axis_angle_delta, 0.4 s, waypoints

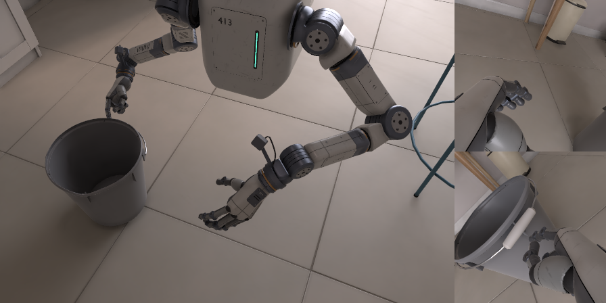R 128 -385 216, 49 82 -31, 81 -56 -19, 0, tips 33 78 95, 29 110 121, 5 40 64, -10 38 58, -22 37 54. L 394 56 334, -5 -81 -58, -99 -3 13, 83, tips 15 3 124, 21 -96 125, 4 -96 125, -12 -97 122, -28 -97 106. Camera 796 273 1079, -58 -25 -78, -39 92 -1

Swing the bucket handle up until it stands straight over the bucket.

right position: 1.7 0.6 0.2; thumb: 0.0 0.0 0.0; index: 0.0 0.0 0.0; middle: 0.0 0.0 0.0; ring: 0.0 0.0 0.0; little: 0.0 0.0 0.0
left gripper: 8.3; thumb: 0.0 0.0 0.0; index: -0.1 0.0 0.0; middle: 0.0 0.0 0.0; ring: 0.0 0.0 0.0; little: 0.0 0.0 0.0
